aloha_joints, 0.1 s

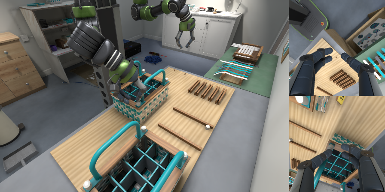R joints 33 0 105 45 -84 123, 473 -350 945, 8 16 -98, -86 -49 -15, 22, tips 0 -20 144, 12 19 147, -12 19 147. L joints -14 -16 125 -32 -84 -129, 395 203 960, 0 -1 -100, 75 66 0, 21, tips 0 19 146, 12 -19 146, -12 -18 146. Torso joints 737. Base. Camera 758 -616 1273, -50 59 -64, 77 63 -3
[-0.245, -0.275, 2.174, -0.556, -1.470, -2.244, 0.16, 0.000, 0.019, 0.146, 0.012, -0.019, 0.146, -0.012, -0.018, 0.146, 0.567, -0.007, 1.829, 0.779, -1.465, 2.147, 0.18, 0.000, -0.020, 0.144, 0.012, 0.019, 0.147, -0.012, 0.019, 0.147, 0.737, 0.000, 0.000, 0.000]

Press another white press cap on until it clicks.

[-0.248, -0.268, 2.175, -0.558, -1.479, -2.246, 0.16, 0.000, 0.020, 0.146, 0.012, -0.019, 0.146, -0.012, -0.018, 0.146, 0.554, -0.006, 1.781, 0.748, -1.460, 2.146, 0.17, 0.000, -0.019, 0.147, 0.012, 0.019, 0.147, -0.012, 0.019, 0.147, 0.735, 0.000, 0.000, 0.000]
